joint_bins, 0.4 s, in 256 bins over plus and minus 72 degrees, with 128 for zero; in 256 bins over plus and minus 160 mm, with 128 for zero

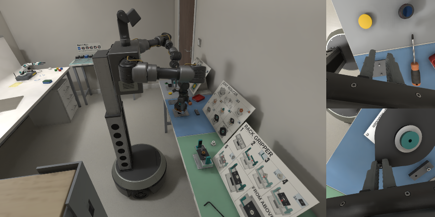R joints 86 9 -111 107 -70 -10 41, 424 -70 88, 0 0 -100, 56 83 0, 9. L joints 95 42 -119 122 -66 -10 55, 420 286 116, 0 0 -100, 93 -37 0, 22. Torso joints 805. Base. Camera 167 -1154 818, 8 83 -55, 99 -12 -4

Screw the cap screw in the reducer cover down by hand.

127 128 128 127 128 127 213 18 127 128 128 127 128 127 128 50 131 128 128 128
